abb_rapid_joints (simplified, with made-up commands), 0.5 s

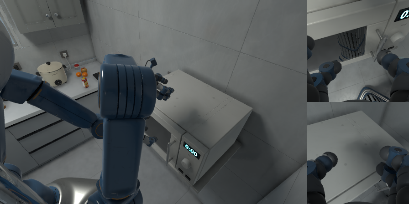R joints -51 13 -33 112 -74 90 -151, 421 -292 1487, 18 -88 -44, -98 -20 0, 59, tips 0 -42 116, 15 40 118, -15 41 118. L joints -51 30 3 131 11 -20 66, 313 -237 1327, 40 -72 -56, -87 -49 0, 68, tips 0 39 116, 31 -64 113, -15 -37 117. Torso joints 431. Camera -121 -284 1866, 76 5 -65, 8 -100 1
T_ROB_R: MoveAbsJ [-50.9,13.5,-32.7,111.7,-73.9,89.5,-151.2], v10, fine, tool0;
T_ROB_R: g_MoveTo 59.3;
T_ROB_R: Set_thumb [0.0,-41.5,115.8];
T_ROB_R: Set_index [15.0,40.2,117.7];
T_ROB_R: Set_middle [-15.2,40.6,117.7];
T_ROB_L: MoveAbsJ [-51.3,29.8,3.3,131.0,11.0,-20.2,66.1], v10, fine, tool0;
T_ROB_L: g_MoveTo 67.6;
T_ROB_L: Set_thumb [0.0,39.5,116.2];
T_ROB_L: Set_index [30.6,-64.0,113.3];
T_ROB_L: Set_middle [-15.3,-37.5,117.5];
Set_torso [430.9];

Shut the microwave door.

T_ROB_R: MoveAbsJ [-51.0,13.3,-32.6,111.8,-73.9,89.7,-151.1], v10, fine, tool0;
T_ROB_R: g_MoveTo 59.8;
T_ROB_R: Set_thumb [0.0,-41.7,115.8];
T_ROB_R: Set_index [15.0,40.1,117.6];
T_ROB_R: Set_middle [-15.2,40.7,117.7];
T_ROB_L: MoveAbsJ [-52.3,26.9,3.1,134.2,12.1,-20.3,65.9], v40, fine, tool0;
T_ROB_L: g_MoveTo 60.5;
T_ROB_L: Set_thumb [0.0,41.8,116.0];
T_ROB_L: Set_index [14.9,-41.0,117.0];
T_ROB_L: Set_middle [-15.3,-40.6,117.3];
